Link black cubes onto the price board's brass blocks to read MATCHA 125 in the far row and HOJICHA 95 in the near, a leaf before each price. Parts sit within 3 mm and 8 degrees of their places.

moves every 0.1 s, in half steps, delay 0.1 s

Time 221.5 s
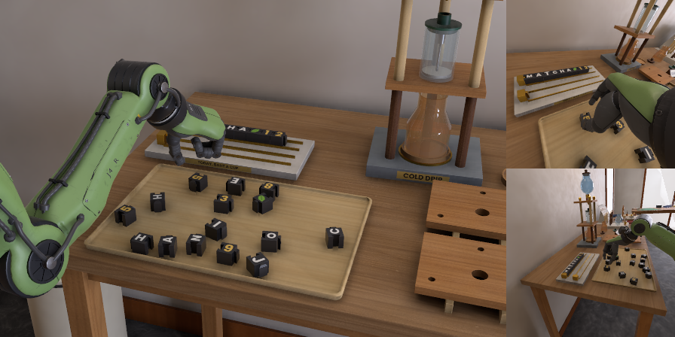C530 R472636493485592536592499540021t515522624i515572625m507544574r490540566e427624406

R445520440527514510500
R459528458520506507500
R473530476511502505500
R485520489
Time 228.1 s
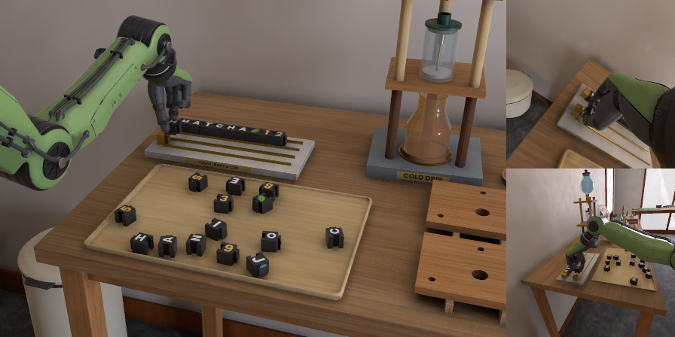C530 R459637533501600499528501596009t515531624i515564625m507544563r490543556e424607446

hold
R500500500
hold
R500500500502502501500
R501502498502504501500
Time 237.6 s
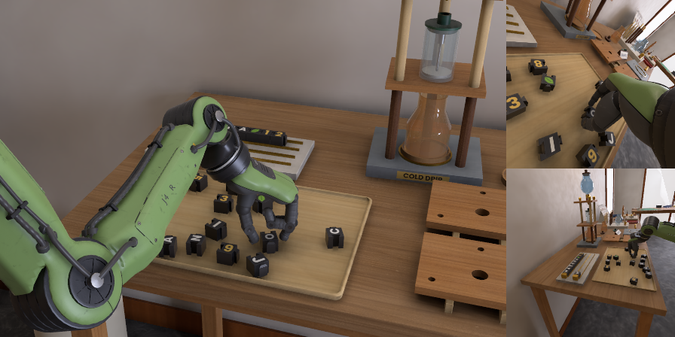C530 R505647454501600497599500517018t515524624i515570626m507543574r490540566e450615384

Rt500504500i500494500
Ri500494500
Rt500504501i500494500
Rt500500501i500496500
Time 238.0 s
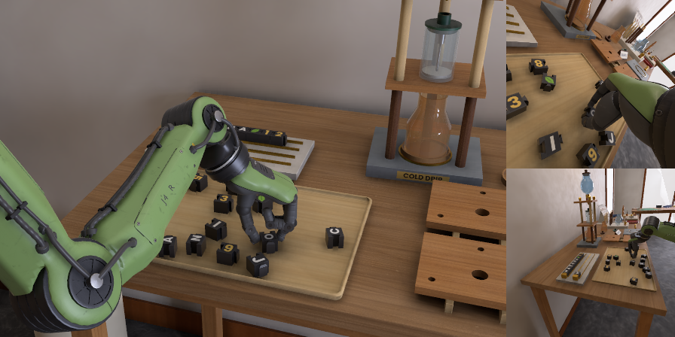C530 R505647454501600497599500517012t515527624i515565626m507544574r490540566e450615384

Rt500505499i501494498
Rt501511496i502489496m500500497r500500497
Rt501516495i502485495
R500496500i502486495m500500497r500500497
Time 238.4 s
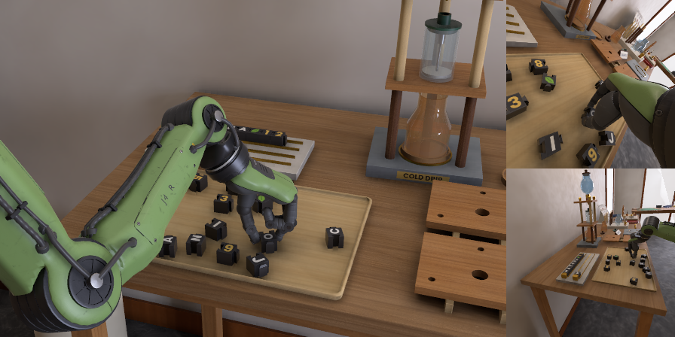C530 R505647454501600497599500517010t515528624i516562625m507544573r490540564e450615384

R500478500500504500500t501516495i502485495m500500497r500500497
R496458505500506500500m500500497
R486450527500494500500m500500497r500500497
R474454550499478502500
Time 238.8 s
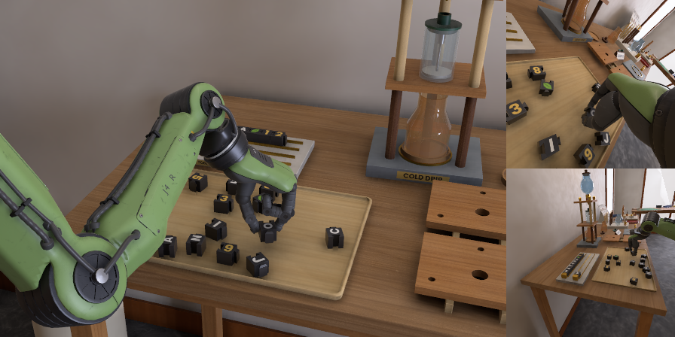C530 R504641455501600497599500515010t515528624i515562625m507544569r490540561e451614385

R465470569499466502500m500500497r500501497
R460488579500456500500
R456498584500454500500
R454500588500456500500m500500497r500501498
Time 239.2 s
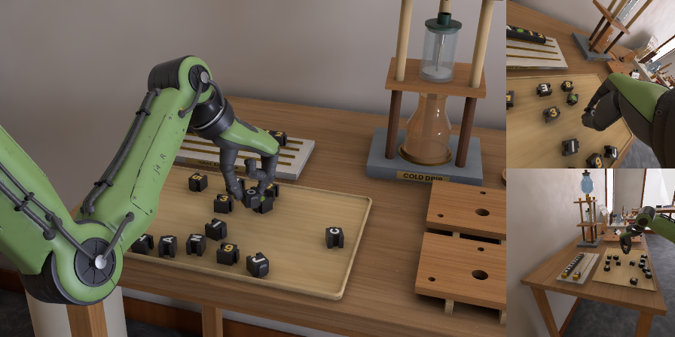C530 R497636470501600497591500541010t515528624i515562625m507544566r490541558e448616396

R451500591500456500500
R450502592501458498500
R452500594503460500500m500501499r500501499
R452500594502462501500
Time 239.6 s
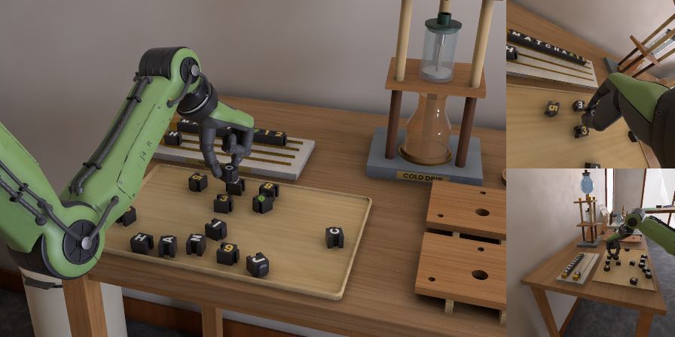C530 R487636489502600497573500568010t515528624i515562625m507544563r490542556e440618411

R449500594500464500500
R448500596500464500500
R447498597500466500500
R449498597502468501500
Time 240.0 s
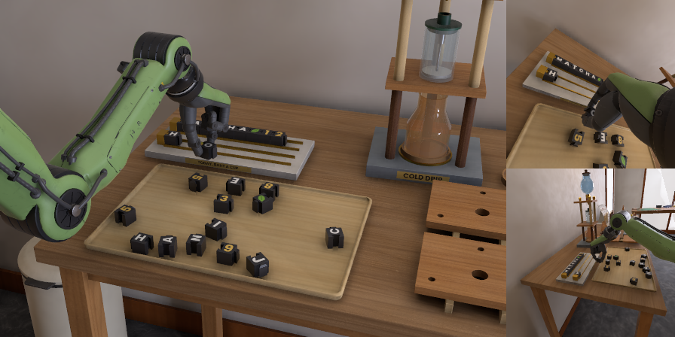C530 R477636509503600498552501585010t515528624i515562625m507545563r490543555e433616428

R453500589503472500500
R458504575503476500500
R466506560500482500500
R475508544500488500500
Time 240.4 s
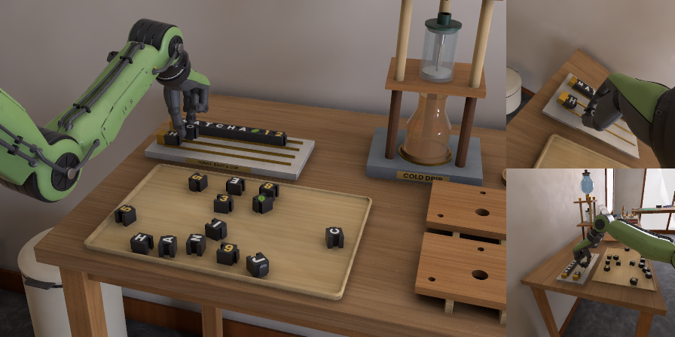C530 R467637527503600499534500594010t515528624i515562625m507545563r490543555e428609441

R488506523
R494502508
hold
hold
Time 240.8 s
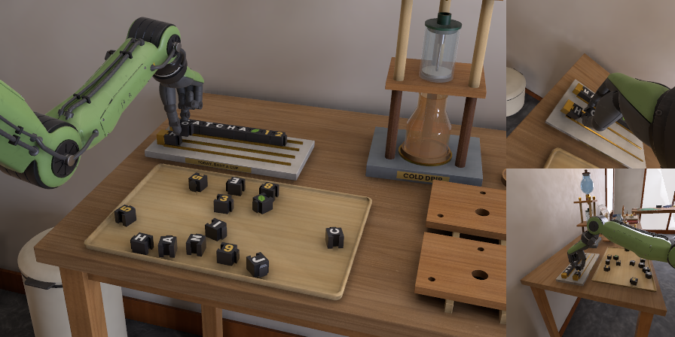C530 R465638532503600499531500595010t515528624i515562625m507545563r490543555e427606445

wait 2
R500502500
R500506500502502501500
R500508500
R500510500500500500500
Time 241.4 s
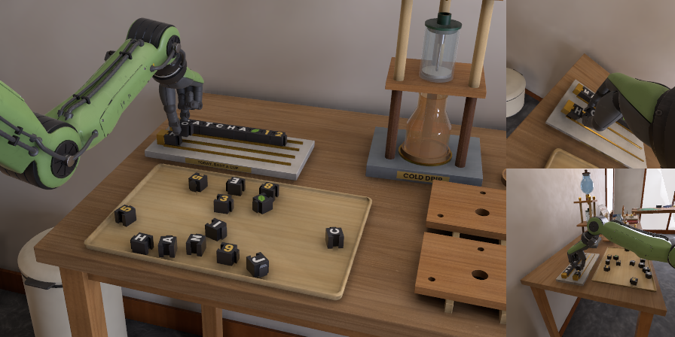C530 R465638532503600499531500595010t515528624i515562625m507545563r490543555e427607445

R500510500
R500510500
R500510500
R498510499
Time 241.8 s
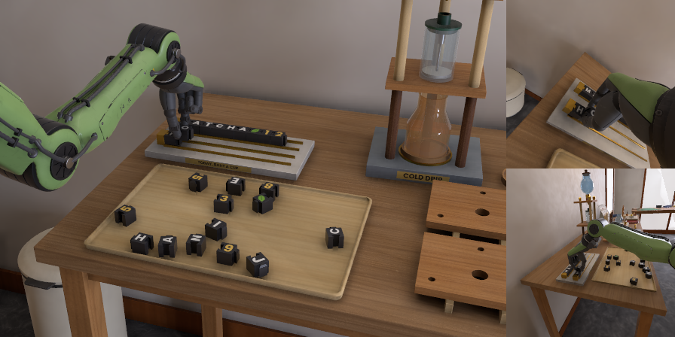C530 R465640532503600499532500595010t515528624i515562625m507545563r490543555e426607445

R497510500
R499510502
R499510502
R500510500
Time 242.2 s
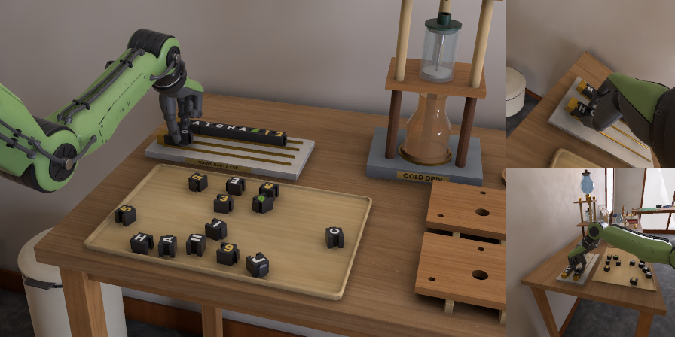C530 R465642532503600499531500595010t515528624i515562625m507545563r490543555e426607445

R498510499t501513496i502487496
Rt501506499i501495499
R500502500t500499500i500501500
Rt500498500i500502500
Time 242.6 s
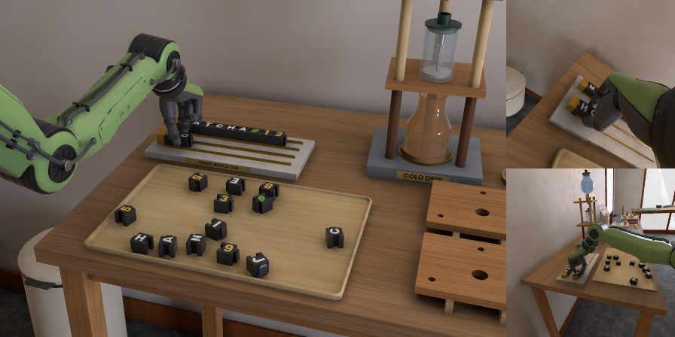C530 R465644532503600499531500595010t515528624i515562625m507545563r490543555e426608444

Rt500497500i500503500
Rt500496500i500503500
Rt500497500i500503500
Rt500499500i500504500m500499505r500498504
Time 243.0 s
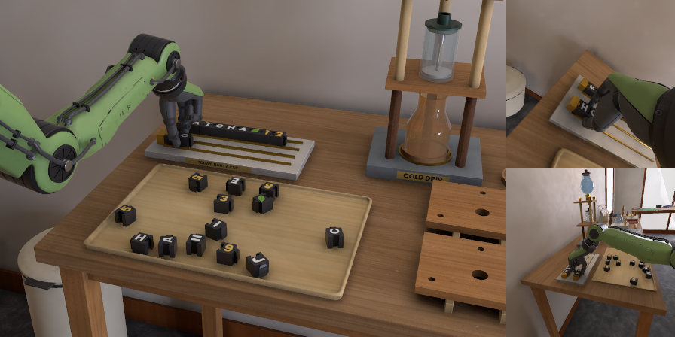C530 R465644532503600499531500595015t515525624i515566626m507545563r490543555e426608444

Rm500499506r500497506
Rm499500506r500498508
Rm499500506
Rm499500505r500500504
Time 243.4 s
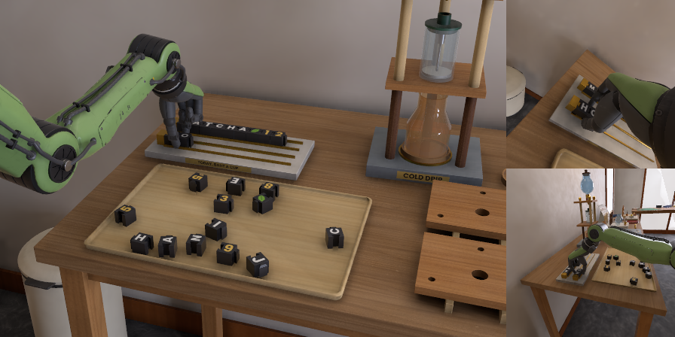C530 R465644532503600499531500595018t515524624i515569626m507544568r490540561e426608444

Rm500499504r500500503
Rm500500502
R498482499
R501462496t500497501i500503500
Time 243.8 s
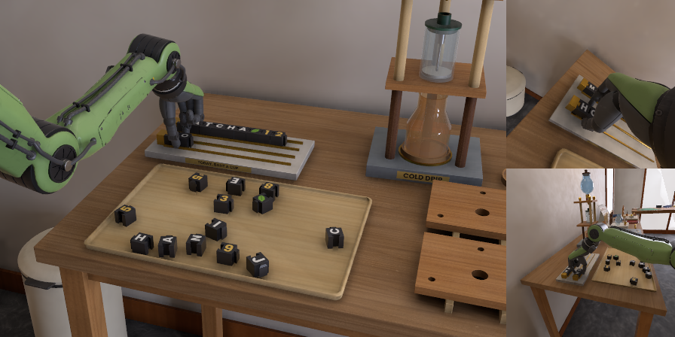C530 R465644532503600499531500595018t515524624i515570626m506543573r490540566e426608444

R512456469498504499500
R525464434498512499500
R534480406500518497500t500499500
R538492397498522496500
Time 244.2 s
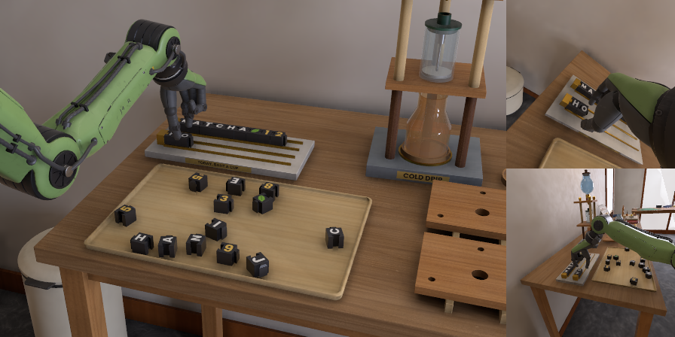C530 R467636525504600499535500594022t515521625i516573626m506544574r490540566e427610441

R539500395497524498500
R541500396497526498500
R541500396497528498500
R541500396497530498500
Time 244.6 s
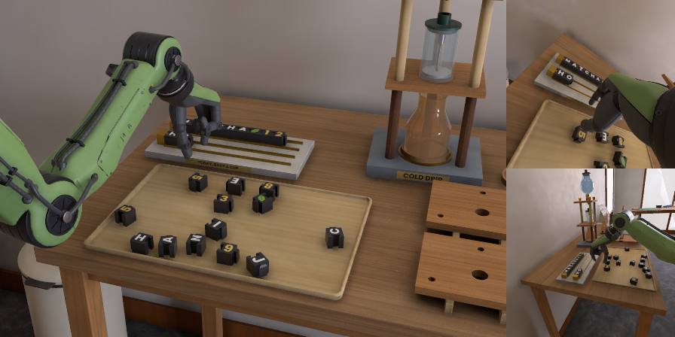C530 R475635503506600497551500586022t515521625i516573626m506544574r490540566e430618424

R540502398497530498500
R538502399495532496500
R539500402497534498500
R538500404497536498500
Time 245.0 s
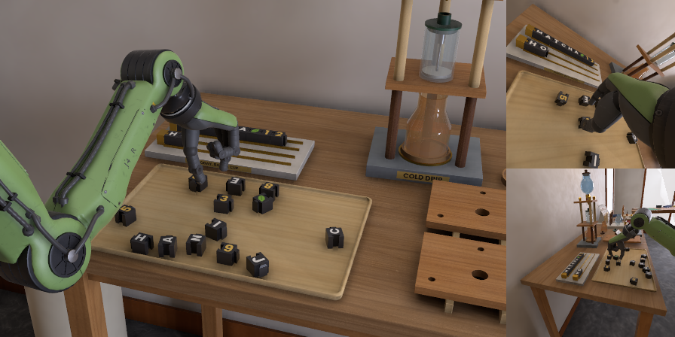C530 R483635481507600494570500572022t515521625i516573626m506544574r490540566e437621406

R538500404496540499500
R537500405496542499500
R536498410496544499500
R535498414496546499500
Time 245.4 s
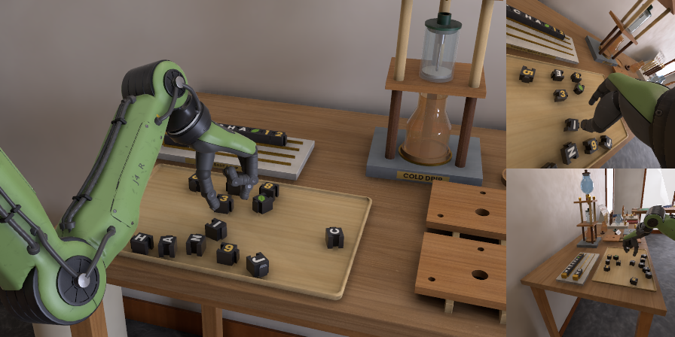C530 R491636460506599490587500549022t515521625i516573626m506544574r490540566e445618389

R532506422496544499500
R527514433497538498500
R522522449497528498500
R514528463497516500500
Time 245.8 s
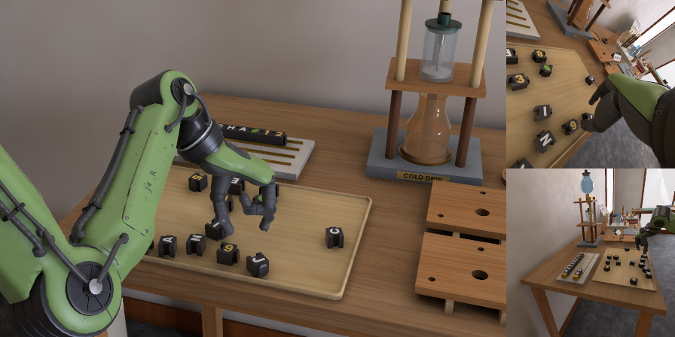C530 R497637443503599486598500519022t515521625i516573626m506544574r490540566e452613377

R507522480497508500500
hold
hold
R504512501500496500500
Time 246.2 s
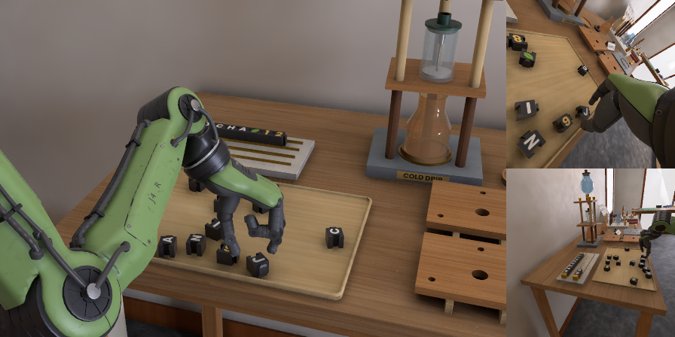C530 R499641438501599485599500511022t515521625i516573626m506544574r490540566e452611374

R509526501500490500500
R504528501500490500500
R500522500500492500500t500505500i499495500
R500512500t500506500
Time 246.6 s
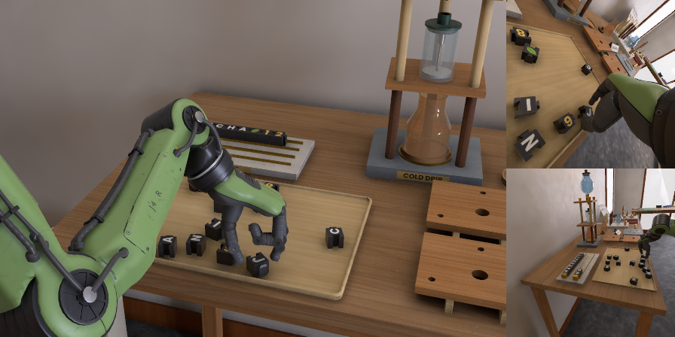C530 R500645438502599484599500516022t515521625i516573626m506544574r490540566e451612373

R500504500501498498500t500506500i500494500
Rt500505500i500494500
Rt500505500i500494500
Rt500505500i500494500
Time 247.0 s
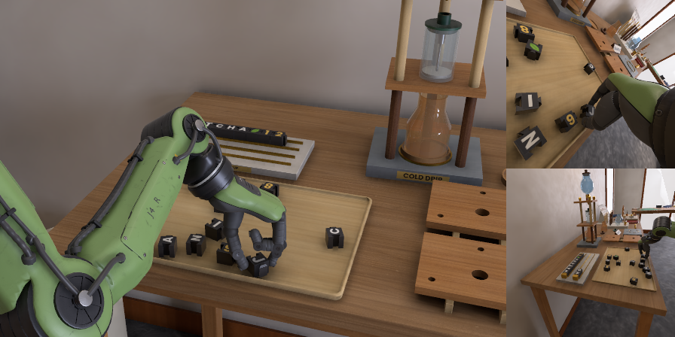C530 R501647438503599485598500518013t515527625i515567626m506544574r490540566e450612372

R499500502t500504499i500495499
Rt500504498i501495498m500500498r500500497
R500500500502504501500i501495498m500500497
R501500498512522501500m500500497r500500497
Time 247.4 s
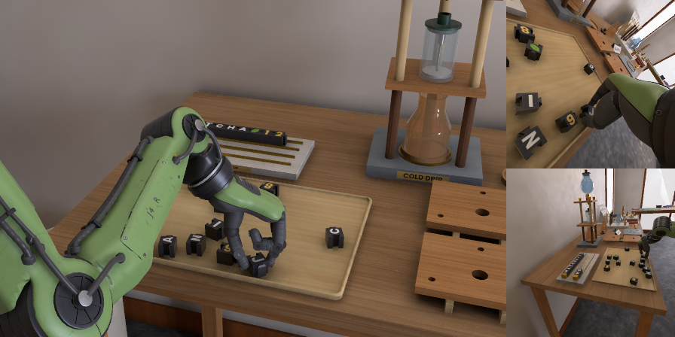C530 R500647438503599485598500518011t515528625i515565626m506544574r490540566e450612372

R501500496522542501500t500505499m500500497r500501498
R499500494527550500500
R499500494528546498500t500504499i500497499
R501500496518528499500t500501500i500499500m500500501r500499500
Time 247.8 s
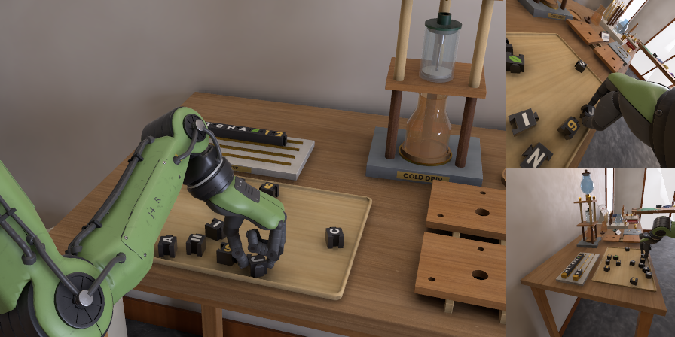C530 R500647438500600498600500492011t515528624i515565625m506544570r490541562e450612371

Rt500499500i500501500r500499501
Rt500497500i500502500
R500500500500500500500t500497500i500503500
Ri500502500
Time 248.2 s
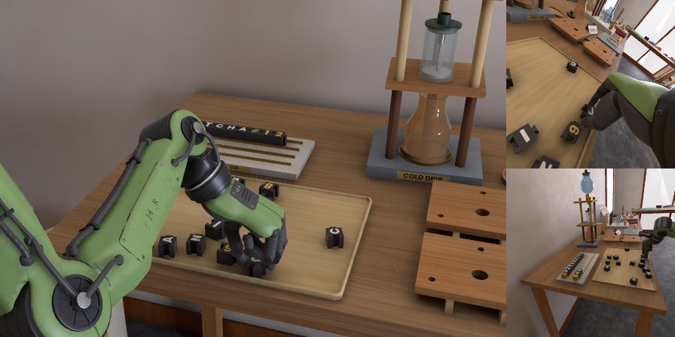C530 R501647438501600506598500480013t515527624i515566626m506544571r490540563e450611370

Ri500502500m500500501r500500501
Rm500500502r500500502
R499500502500498500500t500499500i500502500m500500502r500500502
R498500506492486501500m500500502r500500502
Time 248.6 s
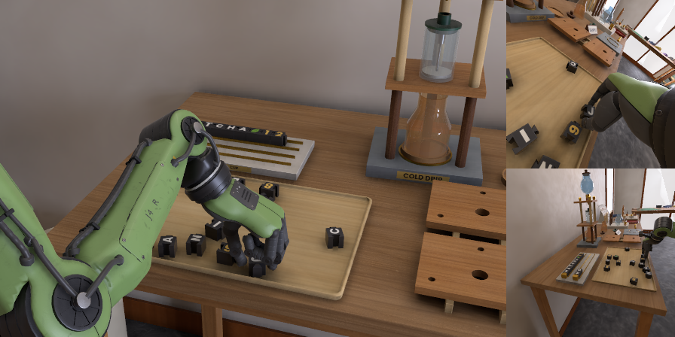C530 R501647438501600507598500480017t515525624i515568626m506544572r490540564e450611370

R500498510483472503500
R502498511482468501500m500500501r500500501
R500498510483470500500
R498500506490480500500
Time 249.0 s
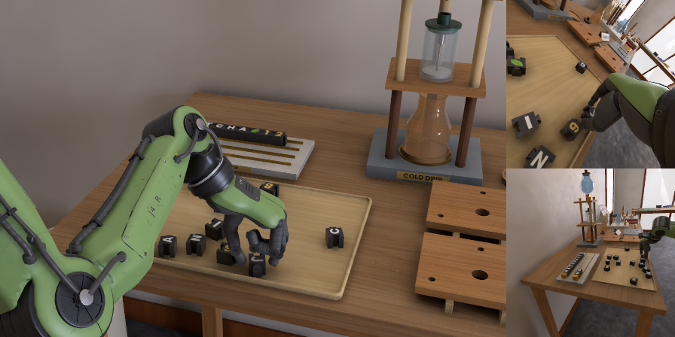C530 R501647440500600496600500499018t515524624i515570626m506544574r490540566e450612372

R499500502
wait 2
R499500502
Rt500504500i499495500
Rt500505500
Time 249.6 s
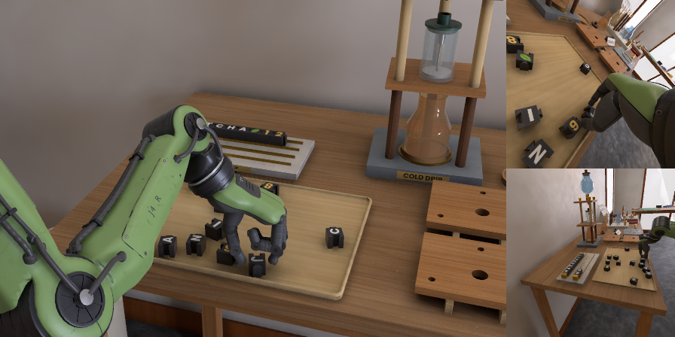C530 R500647440501600493600500505018t515524624i515570626m506544574r490540566e450612373

Ri500494500
Rt500504500i501494500
Rt500501500
Rt501505499i501494498
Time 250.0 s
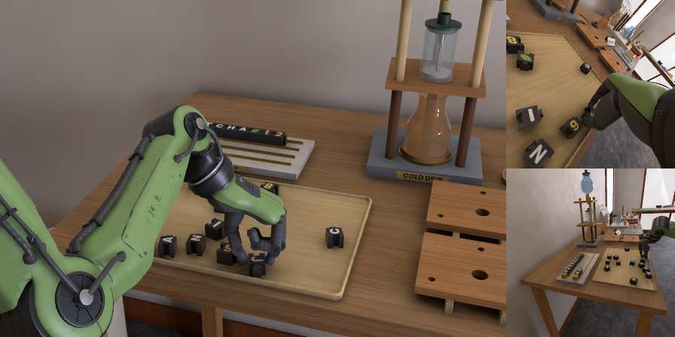C530 R500647440500600493600500505011t515528624i515565626m506544574r490540566e450612373

Rt501512497i501489496m500500497r500500497
Rt502517495i502485495
R500496500m500500497r500500497
R500480500500506500500i502485495m500500497r500500497
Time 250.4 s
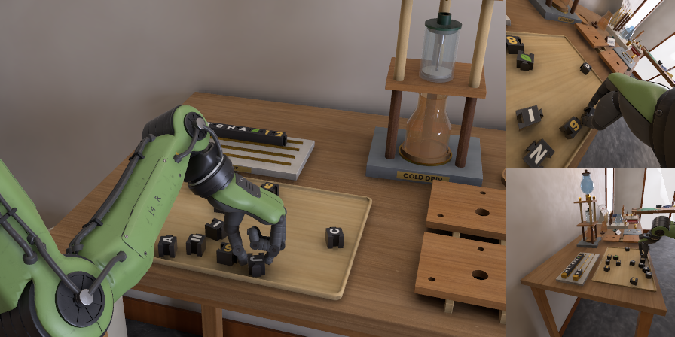C530 R500647440500600493600500505010t515529624i515563625m506544572r490540564e450612373

R498462503500510500500m500500497
R491452523500498500500m500500497r500500497
R485452544500480500500
R479468564500464500500m500500497r500501497
